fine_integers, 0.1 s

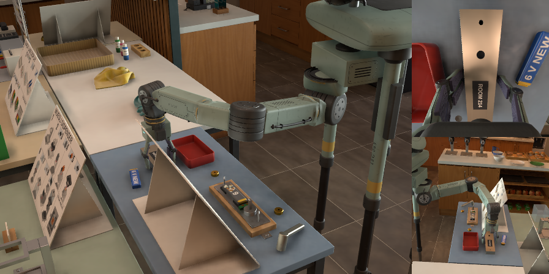R 737 -154 822, 0 0 -100, 99 17 0, 73. Base. Camera 951 1171 1621, -24 -85 -47, -95 29 -4
73730,-15410,82207,-20235,-24005,-39,7254,0,0,0

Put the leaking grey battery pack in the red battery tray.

73730,-15410,83357,-20243,-24003,-54,7256,1,2,0
